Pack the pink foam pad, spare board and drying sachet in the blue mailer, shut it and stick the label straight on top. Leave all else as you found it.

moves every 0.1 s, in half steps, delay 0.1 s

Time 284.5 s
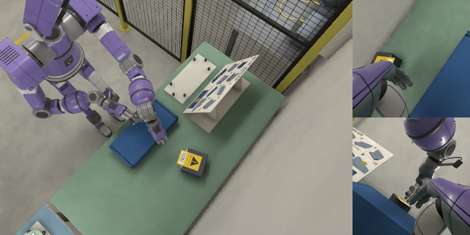C569 R447813366561570463562429466077t515501625i521594626m504593626r488594622e329808377 L481806344498597526448477583080t515501624i521406626m504405625r487405622e450769422

R490484478490472518500 L525496519480476476500
R491484476490470518500 L525494519478476475500
R491486476492470521500 L523496519478478475500
R491486476492472521500 L525496519478478475500
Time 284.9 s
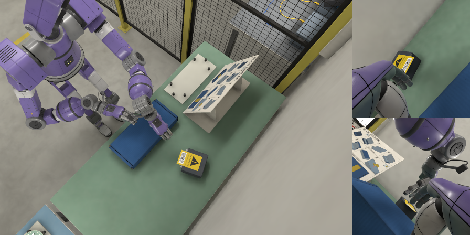C569 R444810363558576470575436483078t514500625i521594626m504593626r488594622e327802359 L486804347512599513434498575080t515501624i521406626m504405625r487405622e451776430

R491486476492472519500 L525496519480478476500
R491486474492472519500 L525494519480476476500
R491486472494472519500 L525496519481476474500
R491488472494472519500 L523498519479478473500
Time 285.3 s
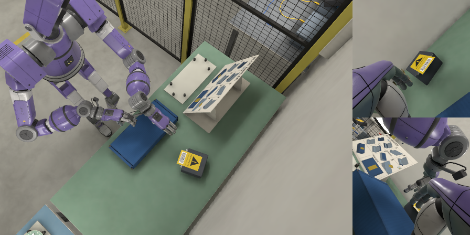C569 R442807358552582475585447503078t514500625i521594626m504593626r488594622e327790341 L492802350528596501424521562080t515501624i521406626m504405625r487405622e450783437

R489486471492470521500 L525496519479478473500
R490486469492470521500 L525496519478476475500e492516519
R488486467492472521500 L525496517478476475500
R486486467494472519500 L523498517480478476500
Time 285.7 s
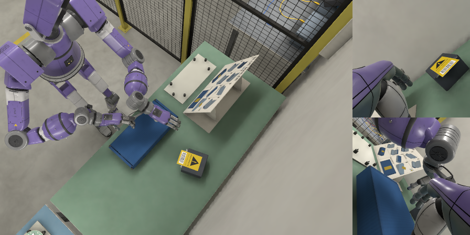C569 R440804352545587480589460524078t514500625i521594626m504593626r488594622e328774327 L498801354545589493421543544080t515501624i521406626m504405625r487405622e448787442

R486484469494472519500 L523498517481478474500
R484484466492472519500 L523496517479478473500
R482484466492472521500 L523498517478476475500
R482482466492474519500 L523498515480478478500
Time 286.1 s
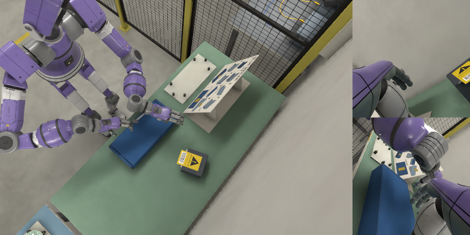C569 R437802345536592483586474543078t514500625i521594626m504593626r488594622e328759320 L503800357562578489426563524080t515501624i521406626m504405625r487405622e445790443

R488486479498482512500 L514500509489486485500
hold
hold
L500500500500500500500
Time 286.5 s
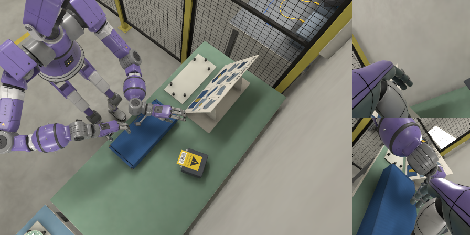C569 R434799340530594484582483555078t514500625i521594626m504593626r488594622e329752318 L507799359571570489431572510080t515501624i521406626m504405625r487405622e443791442

hold
B501501499
B506505489
B516512472
L504502499500500500500 B527519454
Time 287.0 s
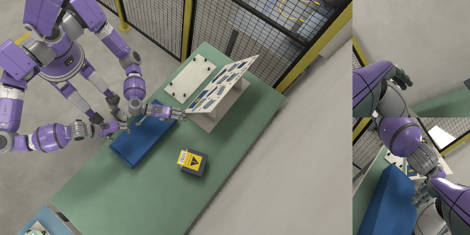C569 R434799340530594484582483554078t514500625i521594626m504593626r488594622e329752318 L506799358571569489431572511080t515501624i521406626m504405625r487405622e444791441

B533523444
L506504499 B533523444
B526519455
B515511472
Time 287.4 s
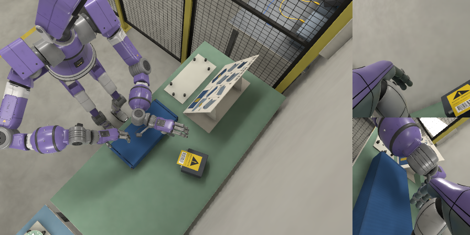C569 R435799329527594480589483542078t514500625i521594626m504593626r488594622e327752322 L509800336569570479433572520080t515501624i521406626m504405625r487405622e459791428

hold
hold
hold
hold
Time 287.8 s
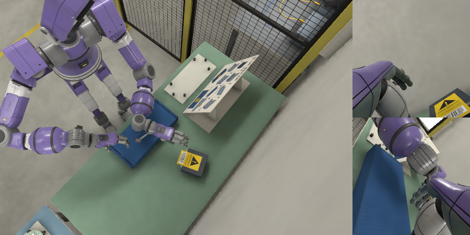C569 R433799325526594478591483537078t514500625i521594626m504593626r488594622e326752324 L508799329568569475435572524080t515501624i521406626m504405625r487405622e463791423

hold
hold
hold
L486528481t500496500i500502500m500503500r500503500
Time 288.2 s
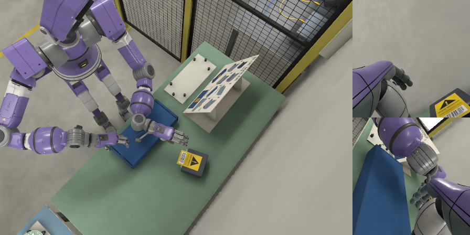C569 R433799325526594478591483537078t514500625i521594626m504593626r488594622e326752324 L508799329568570475435572524080t515501624i521406626m504405625r487405622e463791423

L473558462t500490500i500508500m500509500r500508500
L463572450t500487500i500511500m500513500r500512500
L464566454t500487500i500511500m500512500r500512500
L477540471t500489500i500511500m500512500r500512500
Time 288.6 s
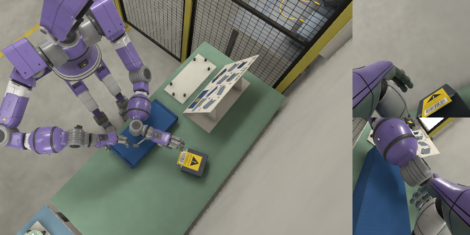C569 R433799325526594478591483537078t514500625i521594626m504593626r488594622e326752324 L504809323568570476435572524063t515492624i521414626m504414625r487413622e457791417

L490516490t500495500m500507500r500507500
Lt500494500m500501500r500505500
Lt500501500i500502500m500501500
Lt500497500i500504500m500504500r500503500
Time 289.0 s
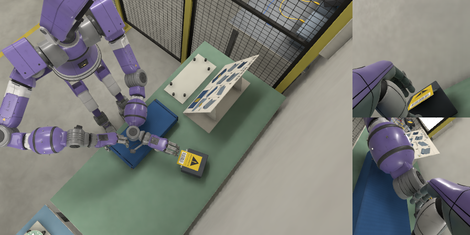C569 R433799325526594478591483537078t514500625i521594626m504593626r488594622e326752324 L501814319568569475435572524043t515482624i521424626m504424625r487424622e453790413

Lt501494499i500505499m500502500
Lt501482497i500510498m500504499
Lt500500501i500501500m500501500
R494500491 L505506497t499505501i500497501
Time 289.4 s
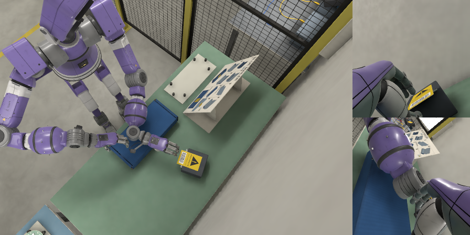C569 R433799325526594478591483537078t514500625i521594626m504593626r488594622e326752324 L501814319568569475435572524030t516474623i521431625m504427625r487427622e453790413

R488500479 L509510494
R484500470 L514512493
R484500470 L516510493
R482500470 L520508492
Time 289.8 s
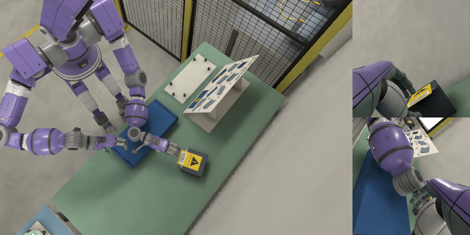C569 R431799322526594478591483537078t514500625i521594626m504593626r488594622e324751324 L502816319568570475435572524036t515478624i521428626m504428625r487427622e453789412

R483500472 L524506491e511480484
R482500470 L527504489e516474481
R483500472 L531500490e514474480
R488502479 L520500492e507486487
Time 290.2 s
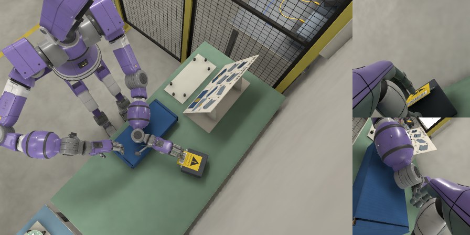C569 R428799316527594478591483537078t514500625i521594626m504593626r488594622e321750325 L507817317568569475435572524036t515479624i521428626m504428625r487427622e455785409

hold
hold
L500498500
Lt500498500i500502500m500501500r500502500
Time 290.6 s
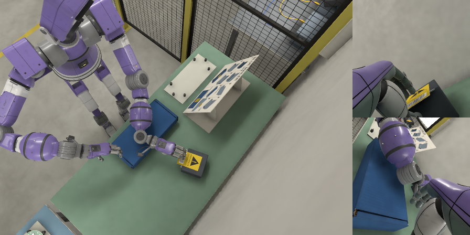C569 R426799313526594478591483537078t514500625i521594626m504593626r488594622e320749325 L510817316568569475435572524036t515479624i521428626m504428625r487427622e455783407

Lt500495500i500506500m500504500r500505500
Lr500505500
Lt500496500i500506500m500504500r500505500
Lt500496500i500506500m500504500r500505500
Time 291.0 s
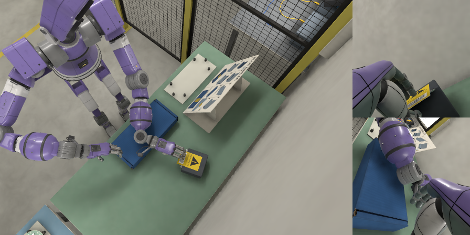C569 R426799313526594478591483537078t514500625i521594626m504593626r488594622e320749325 L510817316568569475435572524027t515474624i521433626m504431625r487432622e456783407

Lt500496500i500506500m500504500r500505500
Lt500496500i500506500m500504500r500505500
Lt500496500i500506500m500504500r500505500
Lt500496500i500506499m500504500r500505500
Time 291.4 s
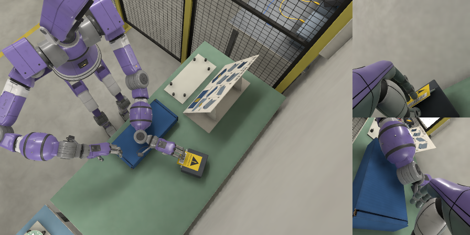C569 R426799313526594478591483537078t514500625i521594626m504593626r488594622e320749325 L510817316568569475435572524016t515470624i521441626m504436625r487438622e456783407

Lt500496500i500506499m500504500r500505500
Lt500496500i500505500m500504500r500505500
Lt500496500i500504500m500504500r500505500
Lt500499500i499500500m500504500r500505500
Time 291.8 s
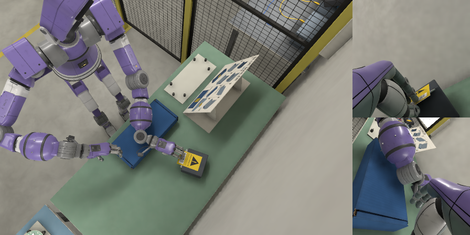C569 R426799313526594478591483537078t514500625i521594626m504593626r488594622e320749325 L510817316568569475435572524006t515466625i521447626m504441625r487445622e456783407

Li500499500m500504501
Lm500504501
Lm500505500
Lt500494499i500503499m500501499r500503500
Lt501490497i499505498m500501498
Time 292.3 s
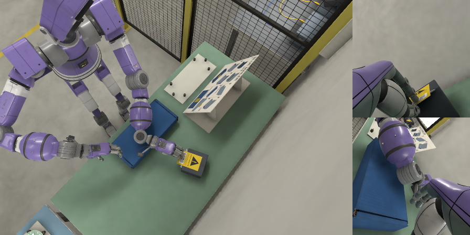C569 R426799313526594478591483537078t514500625i521594626m504593626r488594622e320749325 L510817316568569475435572524005t515466625i521447626m504446626r487449622e456783407

L502494500
L504486501r501502499
L502476500i500504499r501503499
L498470502t501492498m500501500
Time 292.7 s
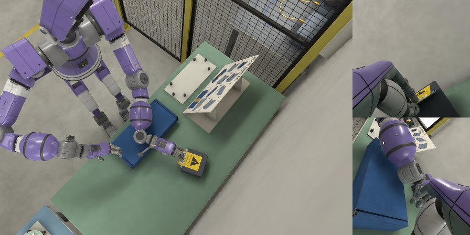C569 R426799313526594478591483537078t514500625i521594626m504593626r488594622e320749325 L510815316568569475435572524001t515463624i521449625m504447624r487450622e456783407

L491464502i500506498
L487462505t500492498i499507497m500502499
L491472504t500491497i499508497m500503498r500501499
L498488502m500504498
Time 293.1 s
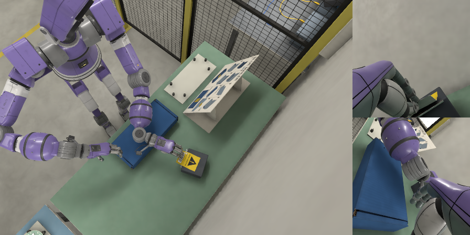C569 R426799313526594478591483537078t514500625i521594626m504593626r488594622e320749325 L508809316567570475435572524000t515460624i521449625m504447625r488453621e458784410

hold
Li500507497m500503499
Rt501499500i500499500m500499500r500498500 L498498500
Rt501502500i500496500m500495500r500495500 L491488502
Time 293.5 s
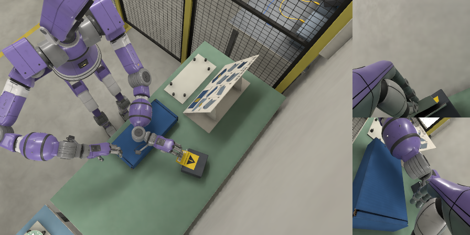C569 R426799313526594478591483537078t514500625i521594626m504593626r488594622e320749325 L508807316568570475435572524000t515460624i521450625m504447624r488454621e458784410

L485474505
Ri500496500m500495500r500495500 L480464508
Rt500502500i500496500m500495500r500495500 L474460509
Ri500496500m500495500r500495500 L471456512
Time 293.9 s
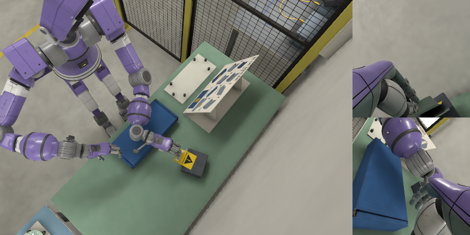C569 R426799313526594478591483537072t515502625i521590626m504588626r488588622e320749325 L505802317568569475435572524000t515460624i521450625m504447625r488454621e459785411

Rt500502500i500496500m500495500r500495500 L467454514
Ri500496500m500495500r500495500 L461464521500502498500e507508516
Rt500502500i500496500m500495500r500495500 L453476531498508498500
Ri500496500m500494500r500495500 L446490544499512496500
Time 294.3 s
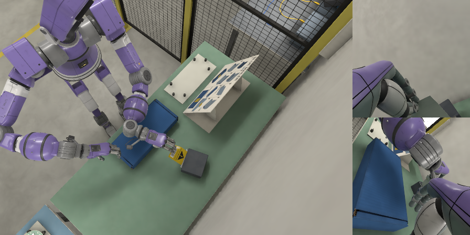C569 R426799313526594478591483537064t515504625i521584626m504582626r488582622e320749325 L498794320568569475435572524000t515460624i521450625m504447625r488454621e460787414

R504500503500498500500t500502500i500495500m500494500r500495500 L441498551497516495500
R518504510505490507500i500495500m500494500r500495500 L438504555497518493500
R535508517510480512500t500502500i500495500m500494500r500495500 L440504555497518493500e510526563
R551510523513474517500t500503500i500495500m500494500r500495500 L440506555497516495500e508522561
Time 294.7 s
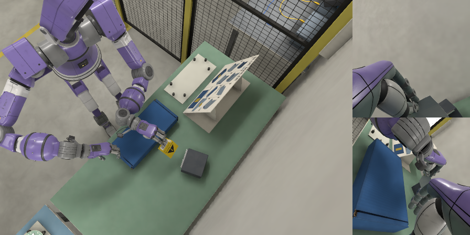C569 R427800314525595480590484539055t515506625i521578626m504574626r488575622e322750325 L486792330566567466440575530000t515460624i521450625m504447625r488454621e461793425

R554510523513472517500i500495500m500494500r500495500 L437506557497518495500e506520560
R554512525513470517500t500503500i500494500m500494500r500495500 L438504555497518495500e505518558
R552512527515470517500t500503500i500494500m500494500r500495500 L437504557497518495500e503514558
R552512527515472517500t500504500i500494500m500494500r500495500 L438504555497518495500e501512555
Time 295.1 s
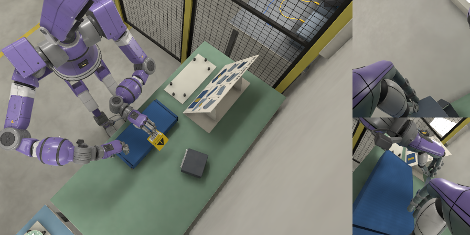C569 R437802319517598494582490556045t515509625i521572626m504567626r488569622e339753321 L473793341564563456447577535000t515460624i521450625m504447625r488454621e462798438

R552512525513472517500t500505500i500494500m500494500r500495500 L440504553497518493500t501493498m500504498e501510553
R537510518508480512500t500506500i500494500m500494500r500495500 L458504538499512496500e501506537
R517502508t500508500i500494500m500494500r500495500 L480502516
Rt499508500i500494500m500494500r500495500
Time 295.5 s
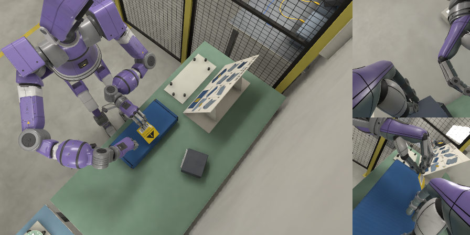C569 R447805325506600505572493569032t516515625i521564626m504559626r488563622e358755321 L462793351561560448454580539000t515461624i521450625m504448624r488454621e463800448

Rt499508499i500494499m500494499r500495500 L498502498500500500500
R500500500t500509499i500494499m500495499r500495500
Rt500508500i500495500r500495500 L502500500
Rt500506500i500496500m500499500r500495500
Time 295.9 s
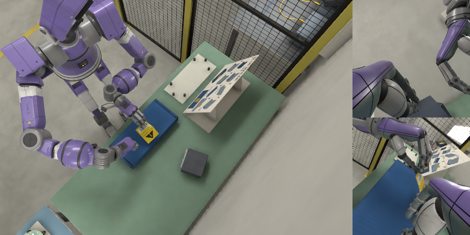C569 R447804325506600505572493570014t515525624i521556625m504551625r488556622e359755321 L461793351560560448454580539000t515461624i521450625m504448624r488454621e463800448

R500500502t500506500i500495500
Rt500506500
Rt500506500
Rt500506500
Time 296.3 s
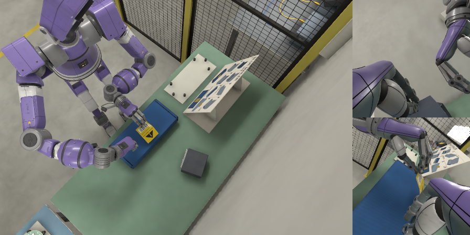C569 R447804325506600505572493569003t515533624i521551625m504550625r488551622e358755321 L461793351560560448454580539000t515461624i521450625m504448624r488454621e463799448

Rt500506500
Rt500506500 L500504502
Rt500503499i500499500 L497510504
Rt501507497i500496498m500498499 L495516505
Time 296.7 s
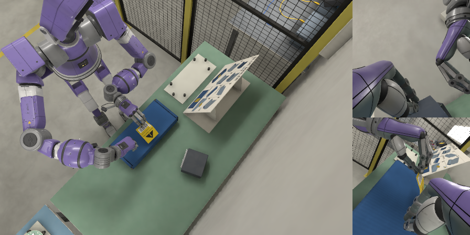C569 R447804325506600505572493569000t515539625i521551626m504550625r488551622e358755321 L461794351560560448454580539000t515461624i521450625m504448624r488454621e463800448

Rt501510496i500493497m500497498 L493520505
Rt501512496i500493497 L493516505
L495510503
hold
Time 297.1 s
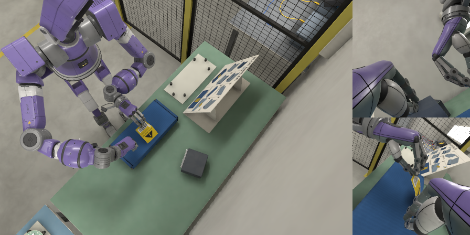C569 R447804325506600505572493569000t515542624i521551625m504549624r488551622e358755321 L460797352560560448454580539000t515461624i521450625m504448624r488454621e461800450

hold
hold
L498504502t500496499i499504499m500502499
L497508504t500499500i500501500m500501500
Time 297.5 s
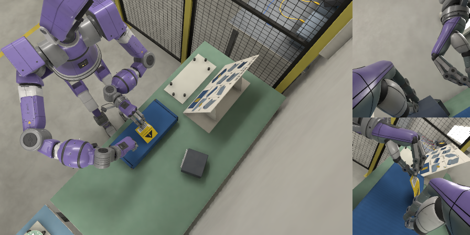C569 R447804325506600505572493569000t515543624i522551625m504549624r488551622e358755321 L460798353560560448454580539000t515461624i521450625m504448624r488454621e461800450

L495512503t500501500i500499500m500499500r500499500
L495514505t500501500i500498500m500498500r500498500
L493516505t500502500i500497500m500497500r500497500
L493516505t500503500i500497500m500497500r500497500
